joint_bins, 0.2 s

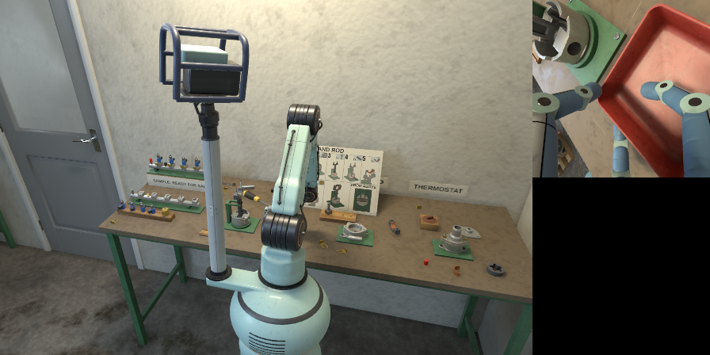R joints 3 30 134 78 42 10, 334 146 38, 2 65 -76, 6 -76 -65, 50, tips 0 -33 147, 28 16 147, -28 17 146. Torso joints 296. Base. Camera -926 -234 996, 83 26 -49, 28 -96 -3

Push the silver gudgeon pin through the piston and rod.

130 132 117 118 132 139 89 128 128 128 128 128 128 128 128 128 128 128 128 128
